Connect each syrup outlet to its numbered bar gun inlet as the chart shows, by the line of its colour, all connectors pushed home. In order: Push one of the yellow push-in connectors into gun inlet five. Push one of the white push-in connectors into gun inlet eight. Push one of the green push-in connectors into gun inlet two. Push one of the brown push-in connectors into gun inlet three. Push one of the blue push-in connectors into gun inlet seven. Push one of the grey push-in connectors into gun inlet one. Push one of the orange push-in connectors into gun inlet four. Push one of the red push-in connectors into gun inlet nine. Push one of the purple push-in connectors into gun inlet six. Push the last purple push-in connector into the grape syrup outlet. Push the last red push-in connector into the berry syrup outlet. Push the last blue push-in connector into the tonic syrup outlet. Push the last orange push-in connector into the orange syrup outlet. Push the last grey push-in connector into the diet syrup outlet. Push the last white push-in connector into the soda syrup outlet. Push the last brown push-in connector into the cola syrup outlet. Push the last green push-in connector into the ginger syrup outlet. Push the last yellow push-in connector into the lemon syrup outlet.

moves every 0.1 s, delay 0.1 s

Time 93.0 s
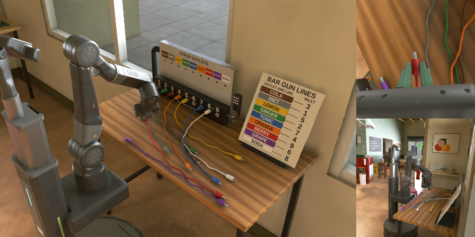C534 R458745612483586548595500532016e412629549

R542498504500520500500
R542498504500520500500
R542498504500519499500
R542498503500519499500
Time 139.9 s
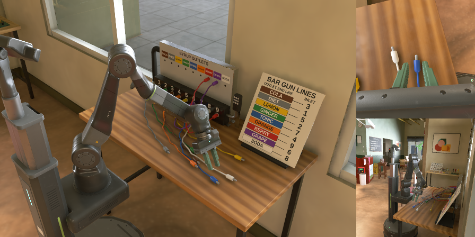C534 R535747526532587461422500437027e446638548

hold
R499500500
R499505500
R499511499
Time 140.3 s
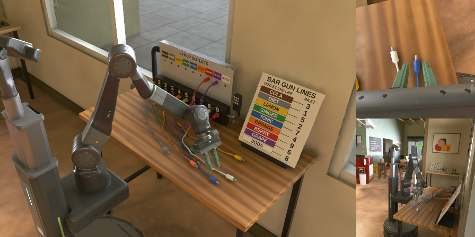C534 R535748526532587461422500437027e447638548

R500519499
R500524499500501500500
R499523499
R499517499500500500500
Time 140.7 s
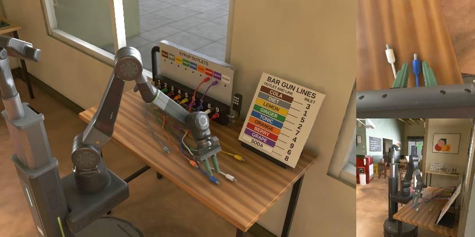C534 R535758525531587461422500438027e453641548

R499512500
R499509500
R499506500
hold
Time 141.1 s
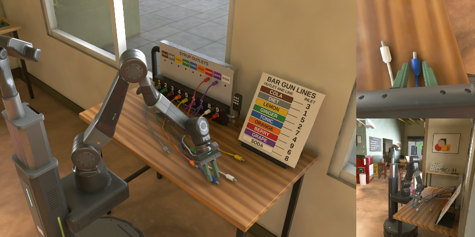C534 R535762525531587461422500437027e456643549

hold
R498498500500500500473
hold
R499499500
hold
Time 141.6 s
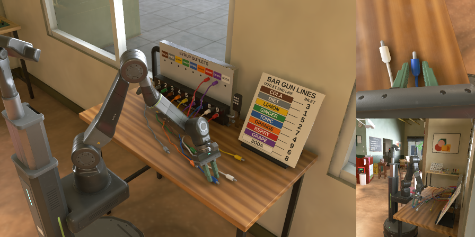C534 R535762525531587461422500437019e456643549

hold
hold
hold
hold
R499491501
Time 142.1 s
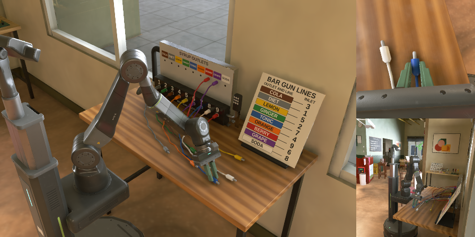C534 R535762525531587461422499437016e456643549

R499480503500499500500
R497467510500497500500
R494458519500494500500
R491459531500489500500
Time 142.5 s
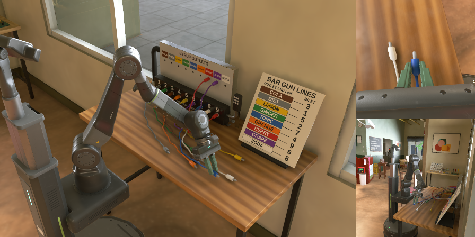C534 R534749529533587462425500434016e446638549

R489465539500485500500
R489469543500483500500
R489471543500482500500
R489473544500481500500
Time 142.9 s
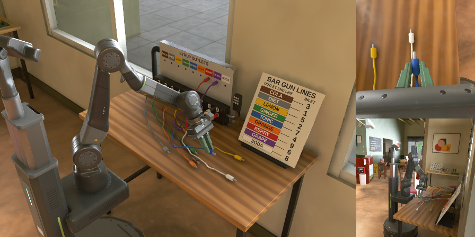C534 R529735547541586471444499417016e431633550

R489474544500480500500
R489475545501480501500
R488477546501481501500
R488479547501481500500
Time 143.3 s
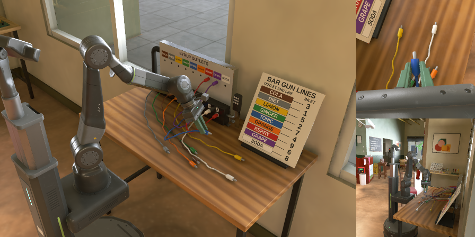C534 R524725566547587484470499405016e420630550

R487482548500481500500
R487484549500481500500
R487486550501481500500
R487488550501480501500
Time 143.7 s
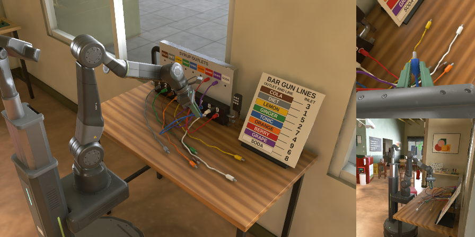C534 R518718588550586498498499400016e415629550

R486491551501480501500
R486493551501481500500
R486494551501481500500
R486494551500480500500
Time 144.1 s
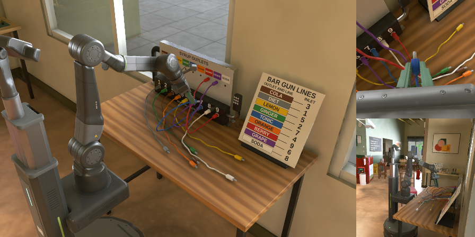C534 R512714610548587513527499404016e414629553

R485495551500480500500
R485495551501481500500
R485494551501481501500
R485494551501481501500
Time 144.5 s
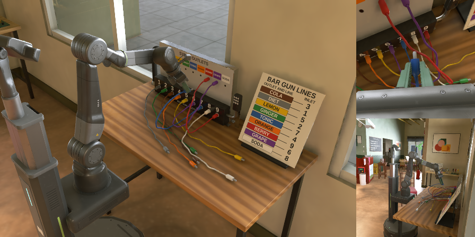C534 R505712632542587526554499416016e416631558

R485495552500482500500
R487496553500485500500
R491498554501489500500
R503504551501493500500
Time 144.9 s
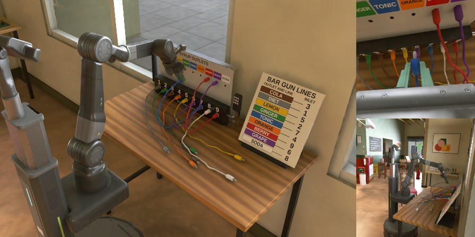C534 R500711655535587535571499430016e420634569

R513509545
R516510532
R513507518
R508502506
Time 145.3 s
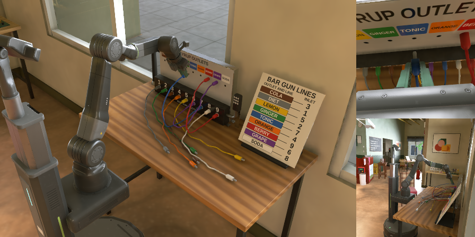C534 R505715670534587536573499432016e426640582

hold
R500499499
hold
hold
hold
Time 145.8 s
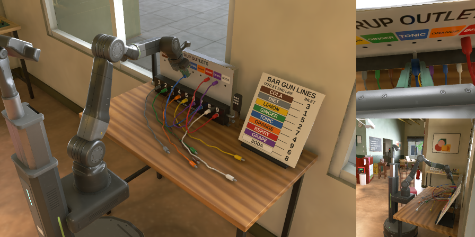C534 R506715670534587536573500431016e427640582

hold
R499499498
hold
hold
R500499499
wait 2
R503498502
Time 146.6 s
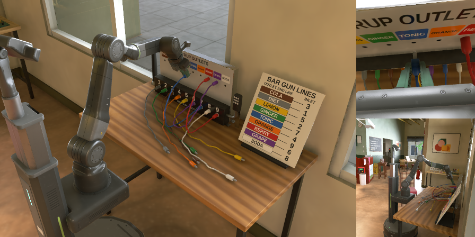C534 R506715670534587536573500431016e427640582

R507497506
R508498507
R507499507
R507499506501500500500
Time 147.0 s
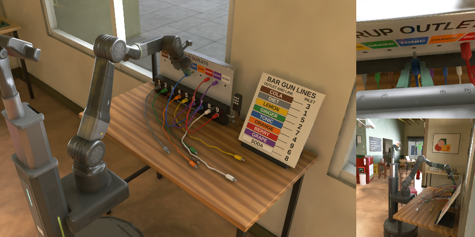C534 R509714673534587536573500431016e429642585

R507499506
R506499506
R507499507
R507499506
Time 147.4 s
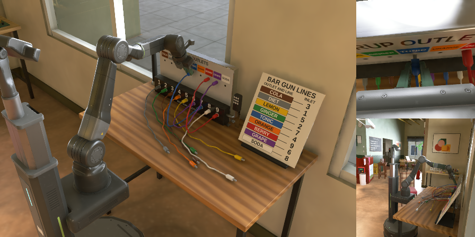C534 R511714676534587536573500432016e431644588

R508499507
hold
hold
R502499501
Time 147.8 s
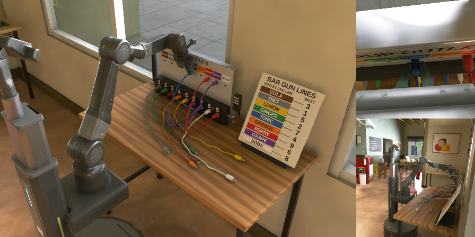C534 R512714677533588535573500432016e432645589

R499499498
R499499497
hold
hold
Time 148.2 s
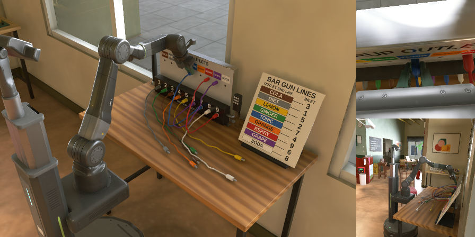C534 R512714677534587537573500432016e432644588

R500498498
R500498499500500500511
hold
hold
R500499499
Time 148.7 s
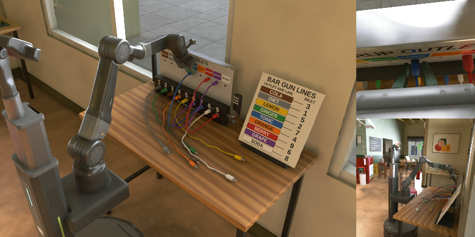C534 R512714677534587537573500432027e432644588

R499499499
R497493497
R493485492
R484480479
R477481467500501500500
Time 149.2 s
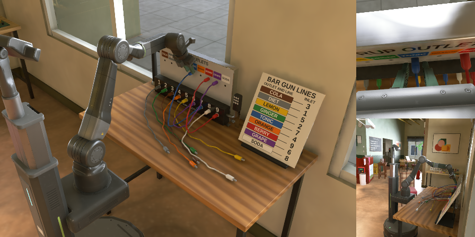C534 R510710674534587537573500432027e428641583

R481489455500505500500
R491500449500509500500
R499505449500514500500
R503506452499518500500
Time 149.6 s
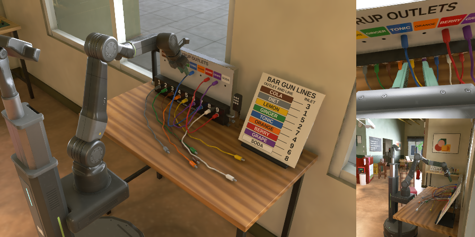C534 R504707655538586533566500425027e421634568

R504506455499519500500
R504506457500519501500
R503505457500520500500
R504505457499520500500
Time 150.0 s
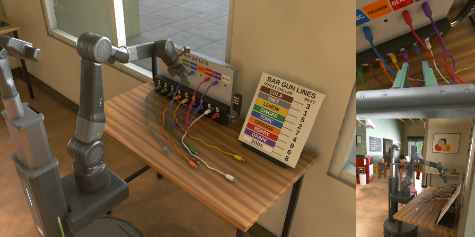C534 R506710636545587522542501409027e417631561

R503505457499519500500
R503506457500519500500
R503505457500519500500
R503506458499519500500
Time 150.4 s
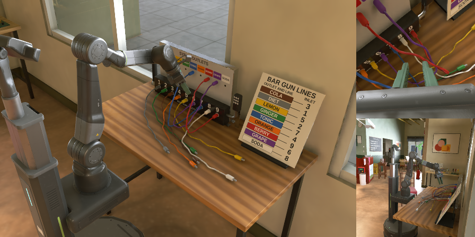C534 R508713617549587508515501401027e415630555

R503506458499519500500
R502506457500519500500
R502505457500520500500
R502505457499520500500
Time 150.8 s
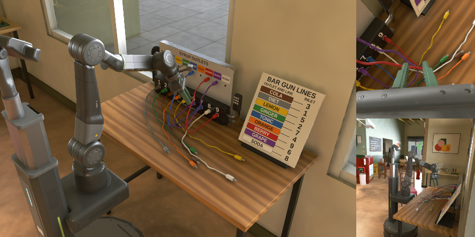C534 R510715599549587494486501401027e414629552

R502507458499519500500
R502509459500519500500
R501512459500519500500
R501514461499519500500
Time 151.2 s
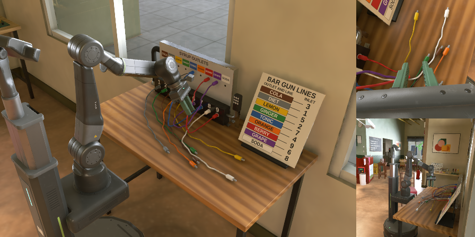C534 R511719581545587480458500409027e414629550

R501518463499519500500
R501521464499519500500
R500525466500519500500
R500529469500519499500
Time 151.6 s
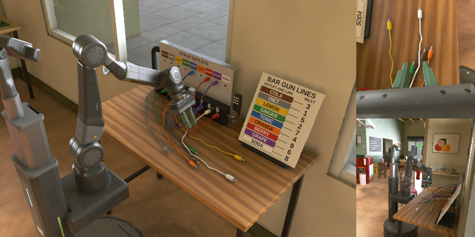C534 R512727564537587467434500425027e420630552

R500536471499517499500
R500539473499513500500
R499532481500508500500
R499521489
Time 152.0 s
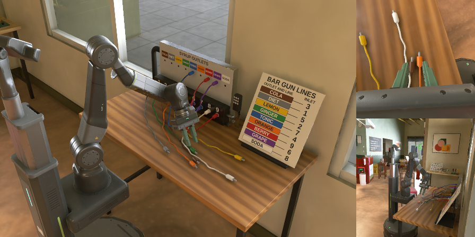C534 R513743552529587459419500442027e431633555

R499510495
R499503498500500500500
hold
hold
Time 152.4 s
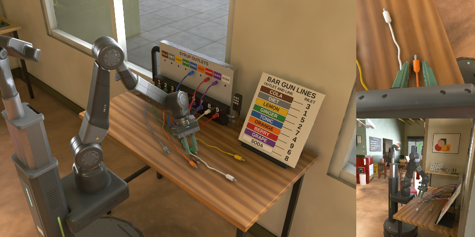C534 R513747551528587459418500443027e433634555

hold
hold
R499499501
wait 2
R500500500
hold
R499500501500500500489
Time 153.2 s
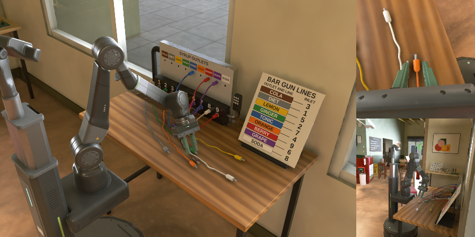C534 R513747551528587459418500443027e433634556

R496504504
R492510509
R488518516
R486524519
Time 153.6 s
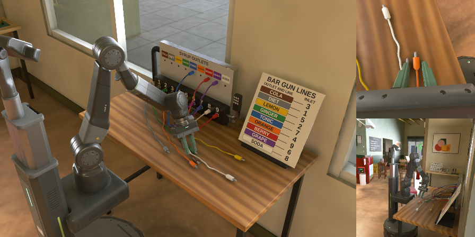C534 R511750554529587459418500443016e434635558

R489525514
R494522507
R498517502
R499512500
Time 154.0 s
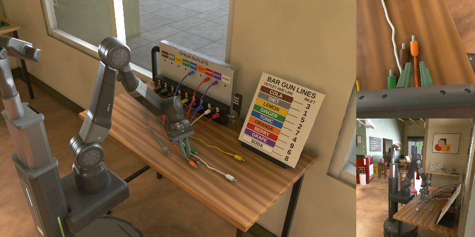C534 R507760559528587459418500443016e439638564

R499506499
R499502499
hold
R500499500500500500484
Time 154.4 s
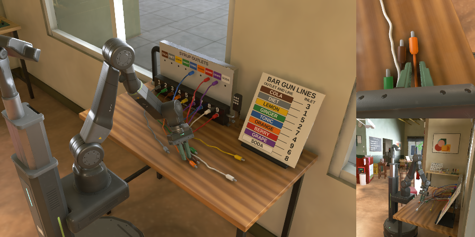C534 R507763559528587459418500443016e440638564

hold
hold
R499500500
hold
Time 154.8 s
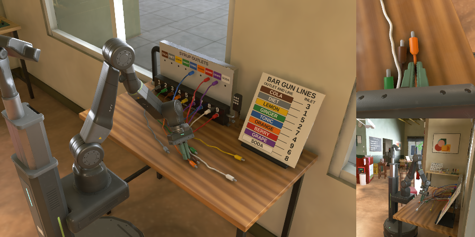C534 R507763559528587459418500443005e441638564

hold
R499499499
R497495498
R495492497
